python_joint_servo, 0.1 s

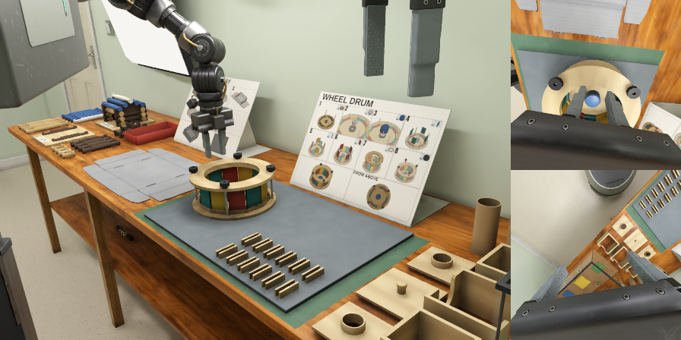R joints 124 32 -123 99 -72 26 153, 540 -284 472, 0 0 -100, 0 100 0, 110. L joints 69 74 -110 101 -51 -12 49, 348 530 141, 0 0 -100, 90 44 0, 36. Torso joints 904. Base. Camera 358 -732 552, 7 93 -35, 99 -10 -6
right.servo_j([2.162, 0.560, -2.150, 1.736, -1.254, 0.447, 2.673])
right.gripper.move(0.110)
left.servo_j([1.207, 1.299, -1.916, 1.759, -0.895, -0.214, 0.858])
left.gripper.move(0.036)
torso.move(0.904)
base.move(0.000, 0.000, 0.000)

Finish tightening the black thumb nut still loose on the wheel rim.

right.servo_j([2.162, 0.560, -2.150, 1.737, -1.253, 0.446, 2.674])
left.servo_j([1.174, 1.278, -1.853, 1.688, -0.922, -0.184, 1.305])
